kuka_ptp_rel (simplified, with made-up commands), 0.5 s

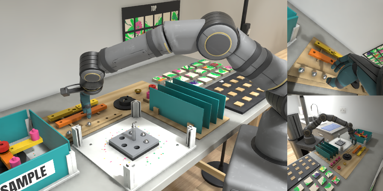R joints -29 46 -16 68 -28 53 80, 620 108 54, 0 0 -100, 70 -71 0, 26, tips 13 20 104, 20 58 105, 5 59 105. Torso joints 525. Base. Camera 133 714 478, 39 -81 -43, -90 -43 0

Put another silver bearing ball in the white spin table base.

PTP_REL {A1 -0.47, A2 3.40, A3 -0.59, A4 1.29, A5 -0.53, A6 -3.85, A7 2.92}
GRIP(21.6)
SET_thumb({thumb_x -0.1, thumb_y 2.4, thumb_z 0.1})
SET_index({index_x 0.0, index_y -2.2, index_z 0.0})
SET_middle({middle_x 0.0, middle_y -3.0, middle_z 0.2})
